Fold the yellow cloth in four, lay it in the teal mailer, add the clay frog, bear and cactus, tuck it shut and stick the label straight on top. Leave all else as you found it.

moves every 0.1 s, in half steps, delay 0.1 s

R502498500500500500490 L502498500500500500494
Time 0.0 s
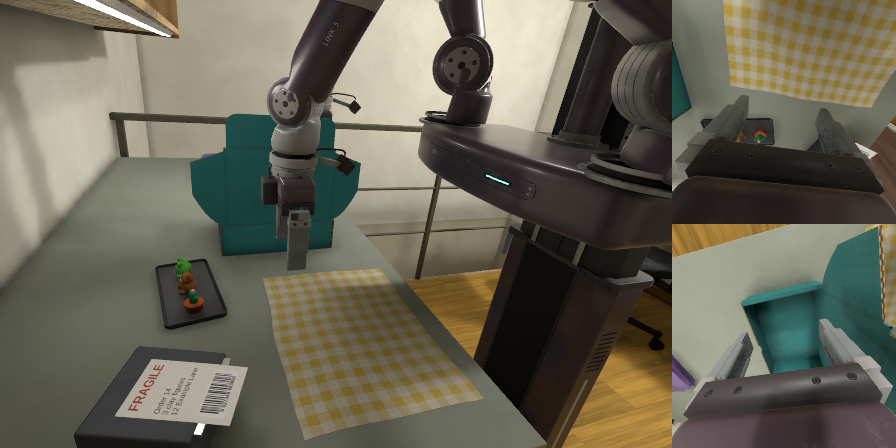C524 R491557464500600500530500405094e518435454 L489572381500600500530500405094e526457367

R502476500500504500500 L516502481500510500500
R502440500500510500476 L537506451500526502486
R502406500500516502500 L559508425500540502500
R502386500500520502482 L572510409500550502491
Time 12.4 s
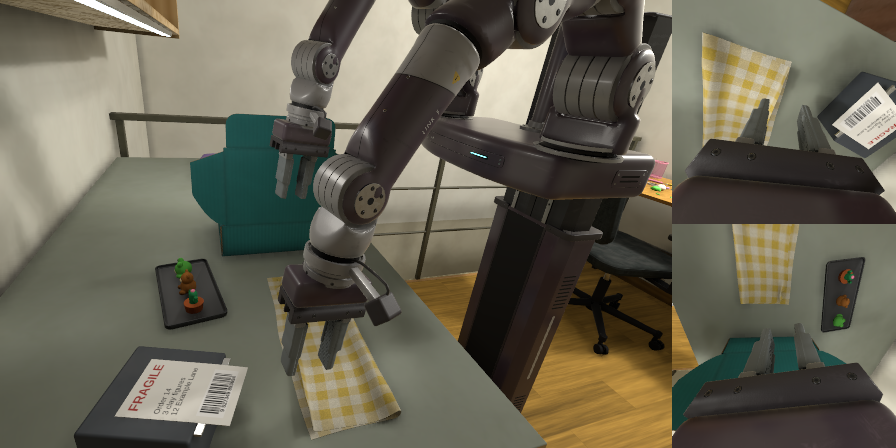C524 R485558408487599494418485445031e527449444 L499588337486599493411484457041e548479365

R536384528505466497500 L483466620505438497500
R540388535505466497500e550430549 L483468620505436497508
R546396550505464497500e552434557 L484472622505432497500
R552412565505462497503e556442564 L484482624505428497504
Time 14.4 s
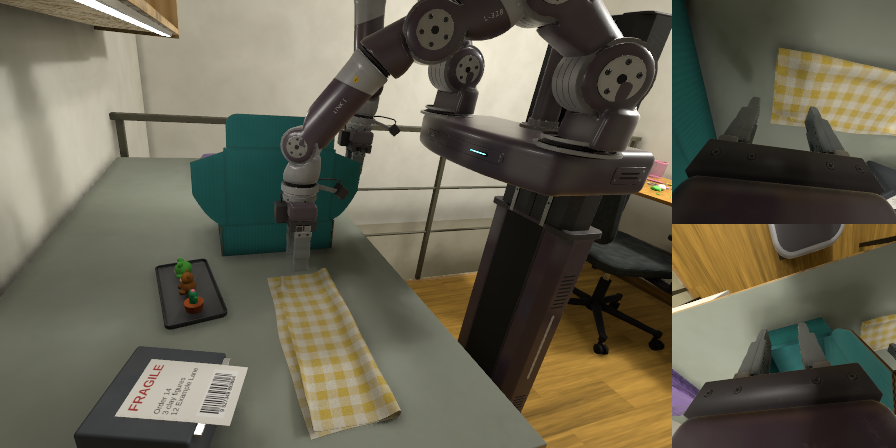C524 R516568473494600497524499403040e523440475 L490593409501600495529495404064e537485405

Re605516525
Re605514525
Re606514526
Re606514526
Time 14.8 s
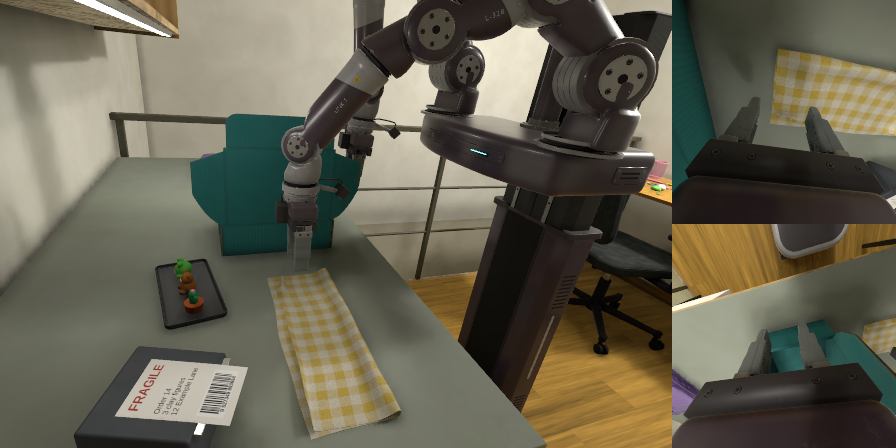C524 R516569473493600498525500403040e522442475 L490593409501600495529495404064e537485405

R504498499
Re576506515
Re574508516
Re574508516
Re574508516
Re574508516
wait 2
L507518504
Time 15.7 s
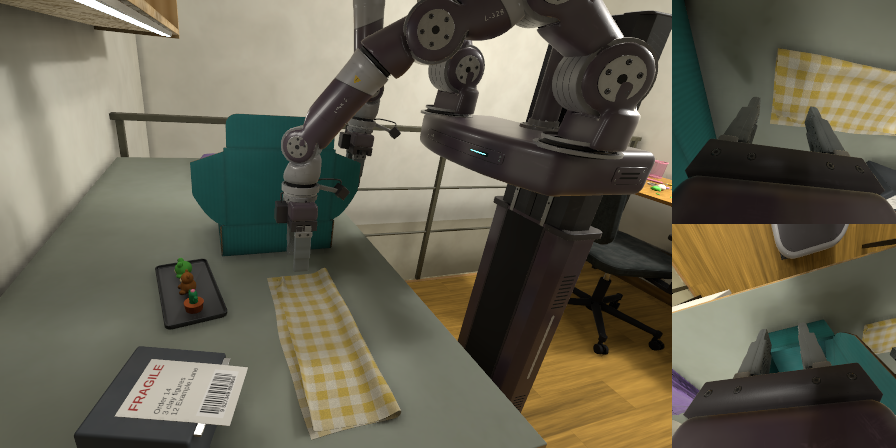C524 R516569473493600498525500403040e522442475 L490593409501600495529495404064e537485405

L513536509500498500500
L511540510
L506534507
L505524503
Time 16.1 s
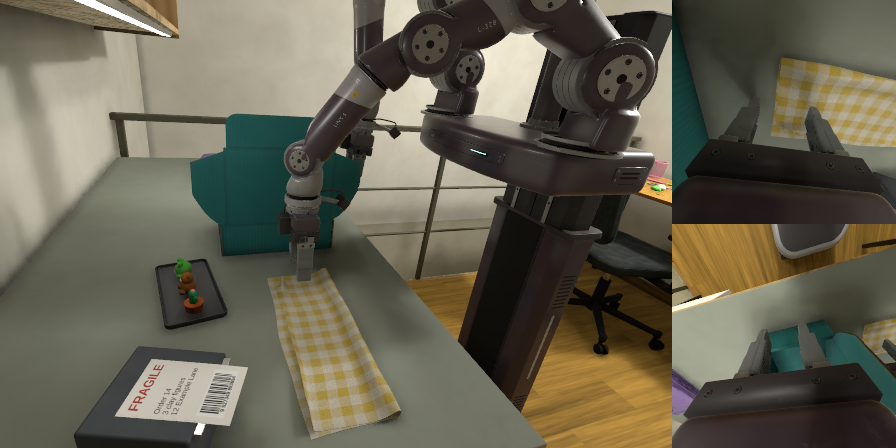C524 R516569473493600498525500403040e522442475 L492600411501600495530495405064e537489406

L504514499
L502510500
L502508500
L501508498
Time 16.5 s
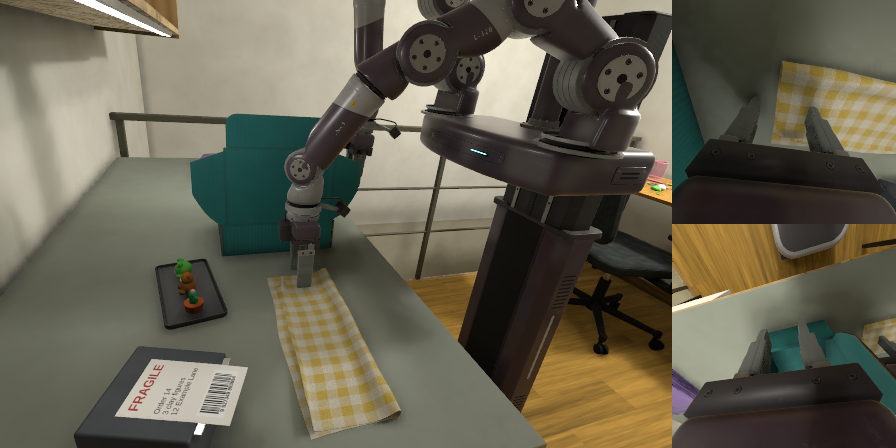C524 R516569473493600498525500403040e522442475 L492603411501600495529495405063e536493406

hold
hold
L503508495498498500491
L504506491498498500482
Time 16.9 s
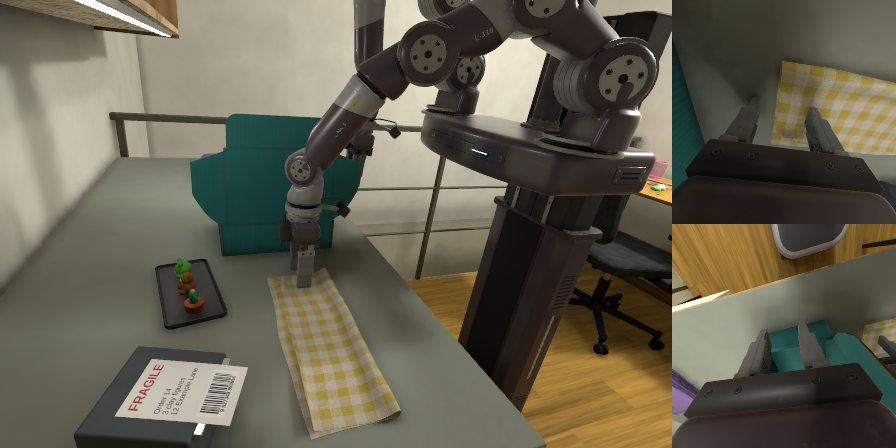C524 R516569473493600498525500403040e522442475 L492603411501600497529496404064e536493406

L507508486
R501498498 L508506483498500499490
L510506481
L510506481496500499491
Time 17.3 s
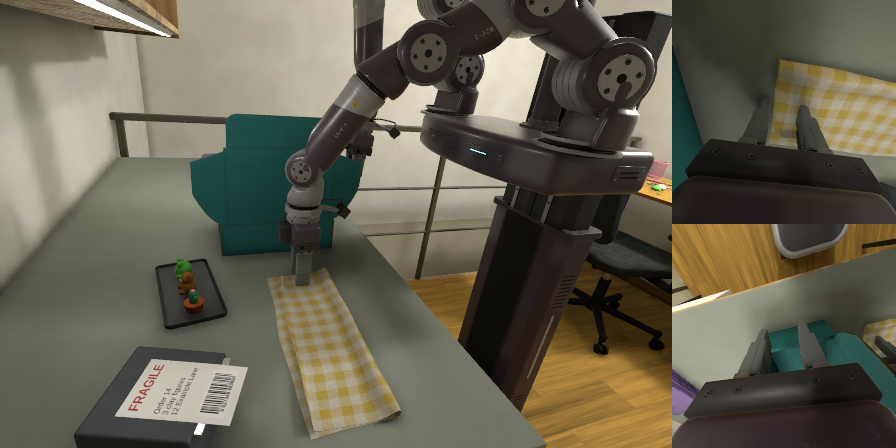C524 R516569473493600498525500403040e522442475 L492603410501600497530497405037e536493405

L510506481
L509506485496500499490
L510506483
L509506485498500500490
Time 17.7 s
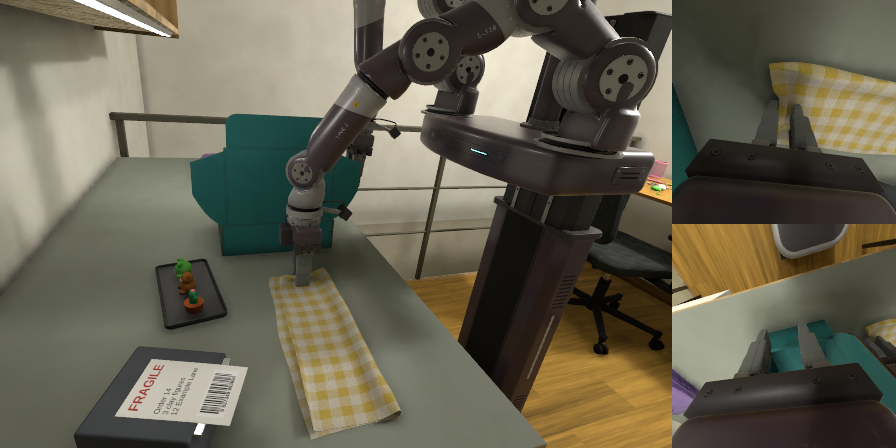C524 R516569473493600498525500403040e522442475 L493603408501600496530496405019e536492404

L511508485498500500490
L509508487500500498495
L511508485500500498494
L511508485500500500495
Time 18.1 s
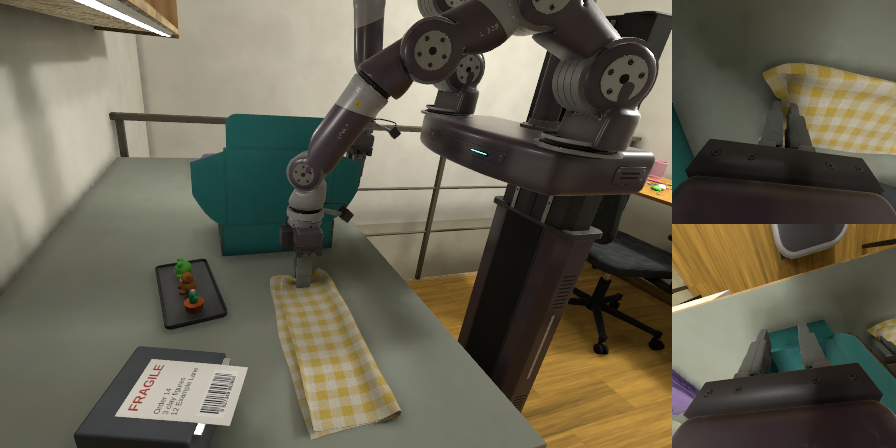C524 R516569473493600498525500403040e522442475 L493603405501600496530496405009e536492403

L509506487
hold
L507506494498500499500
hold
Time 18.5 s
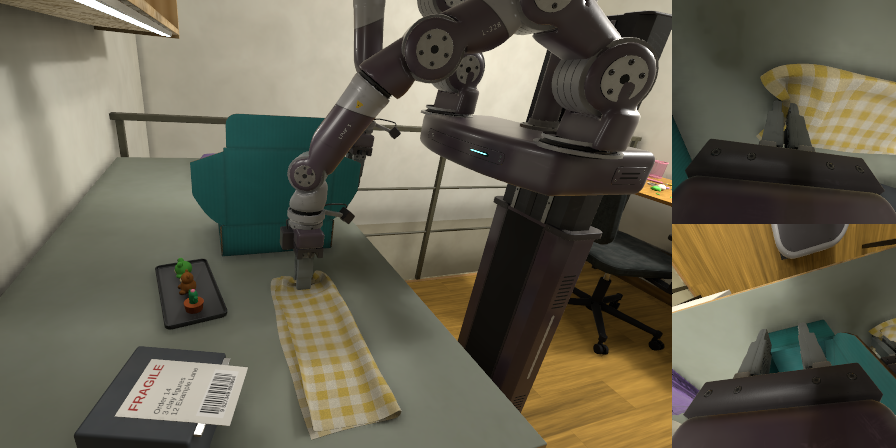C524 R516569473493600498525500403040e522442475 L494603404501600496530496405009e537491402

hold
hold
hold
L511488485
L515468471
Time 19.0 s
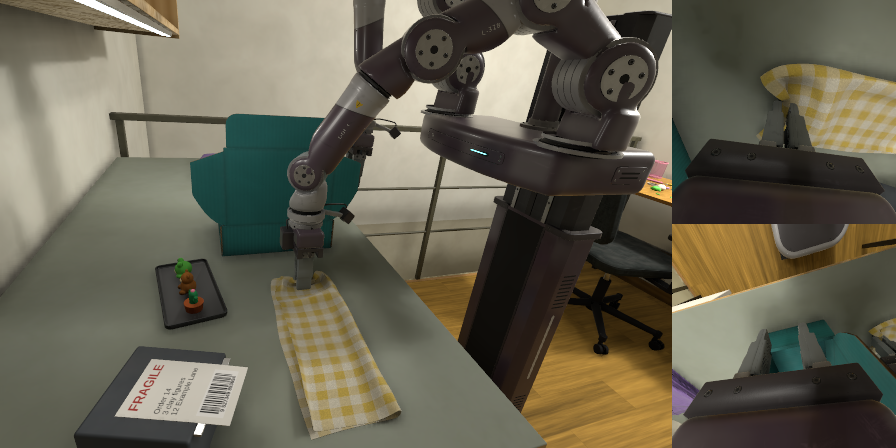C524 R516569473493600498525500403040e522442475 L494603403501600495530495405009e537491402

L515452461
R504498499 L521446453502500500500
L526438440
L528430425502500500500
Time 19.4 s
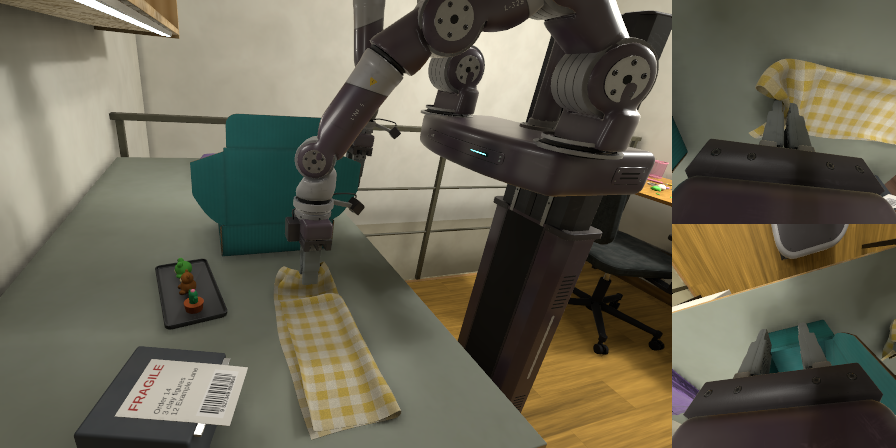C524 R516569473493600498525500403040e522442475 L497593394500600497530497405009e539482397

L532432415504500499500
L533444411
L535468404502500500500
Re498500500 L536492398e524498442
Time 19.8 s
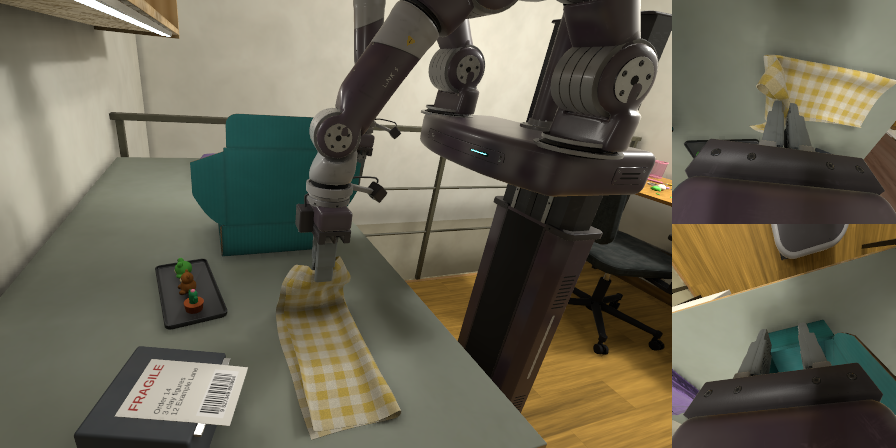C524 R516569473493600498525500403040e522442475 L503580375500600499530499404009e546469386

L536520400
L535542404
L533556411
L530558418
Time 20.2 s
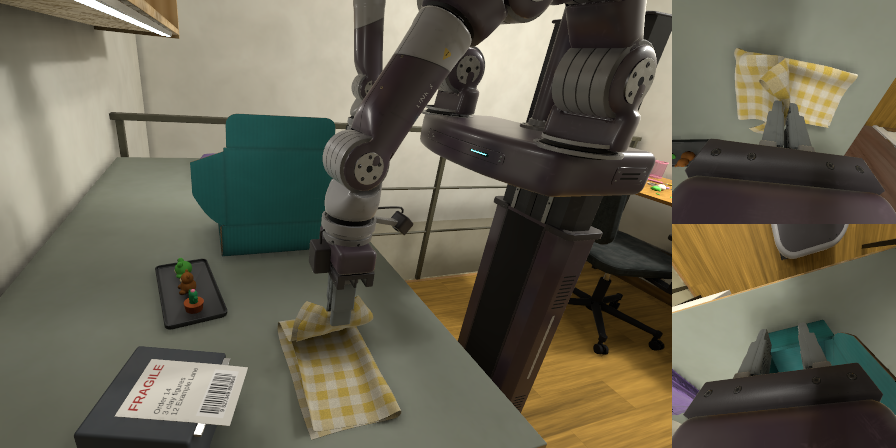C524 R516569473493600498525500403040e522442475 L510586354500600500530500404009e549472373

L524550432
L520542447
L515534461
L511526472500500500510
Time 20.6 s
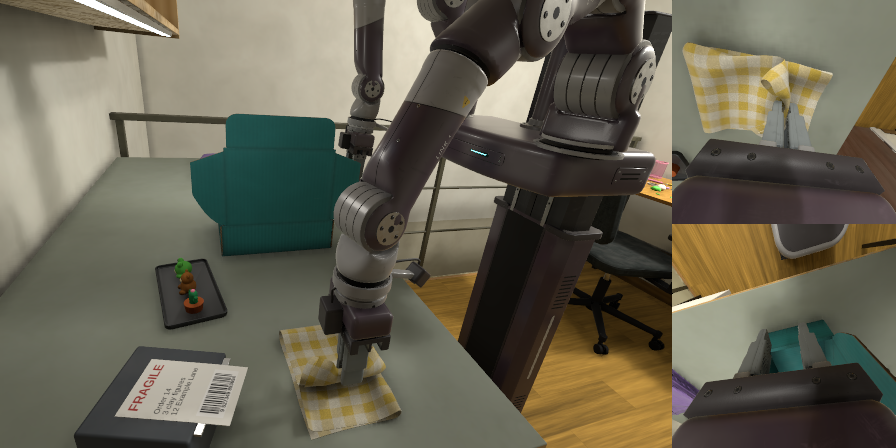C524 R516569472493600498525500403040e522442475 L514597340500600500530500405009e550482363

L506514484500500500507
L504506493498500500523
L503502497
L504502499
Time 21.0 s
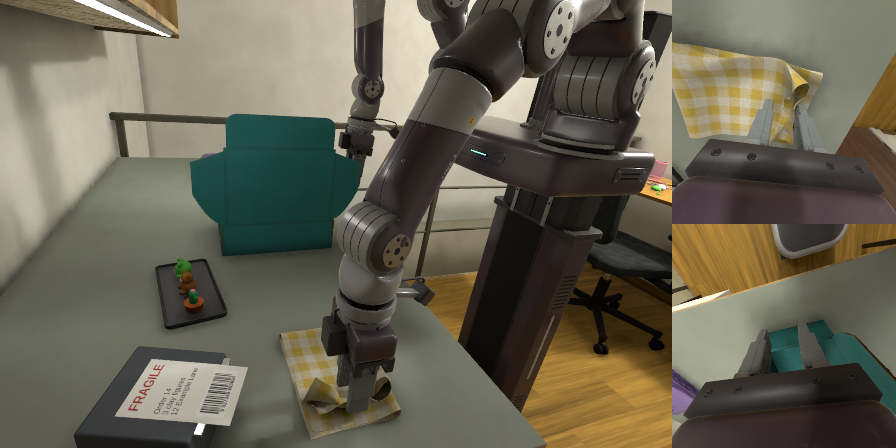C524 R516569472493600498525500403040e522442474 L515600337500600500530500404032e550486360

L505502488
L510500475
L512500468
L513500462
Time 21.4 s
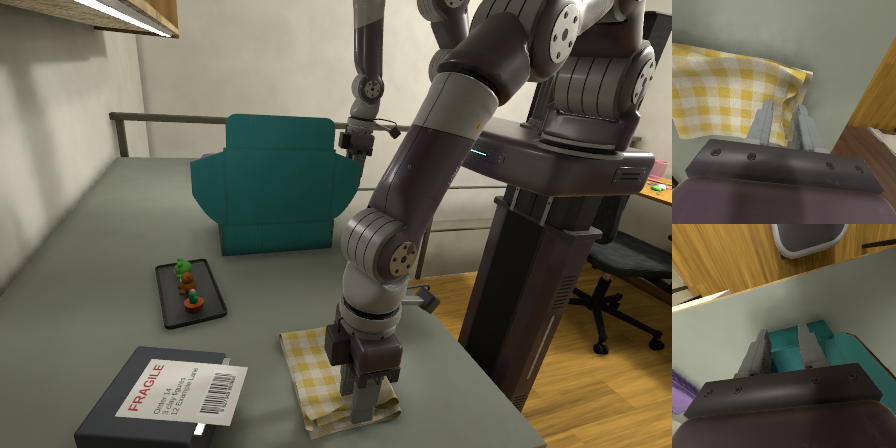C524 R516569473493600498525500403040e522442474 L516601333500600500530500405032e551487358

L515500461
L514496465
L509472487
L500446508500498500500
